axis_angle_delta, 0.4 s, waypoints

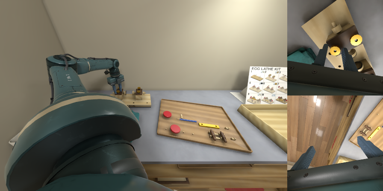R 479 -95 334, 0 0 -100, 0 100 0, 110. L 250 710 110, 0 0 -100, 97 23 0, 36. Base. Head 57 34. Camera 77 74 498, 45 69 -57, 84 -54 0

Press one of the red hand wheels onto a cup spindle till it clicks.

left position: 0.1 -0.1 1.1; rotation: 0.00 -0.02 -1.00 0.4
base: 0.0 0.0 0.0
